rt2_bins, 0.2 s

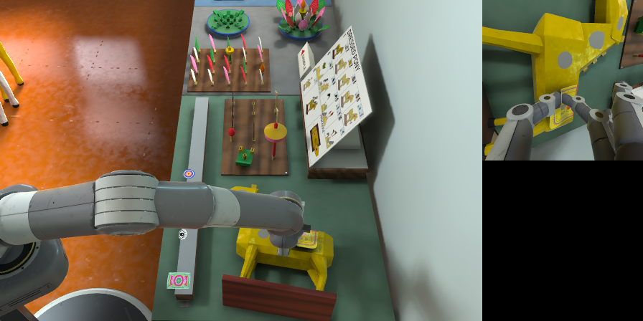R 705 -187 125, 26 24 -94, 60 72 35, 0, tips 0 -13 176, 30 102 174, 0 6 177, -30 94 176. Base. Camera 279 -698 1266, 31 55 -78, 87 -50 -1

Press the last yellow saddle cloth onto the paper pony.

0 129 128 125 106 146 127 255 128 128 128 128 128 128 128 128 128 128 128 128 128 128 128
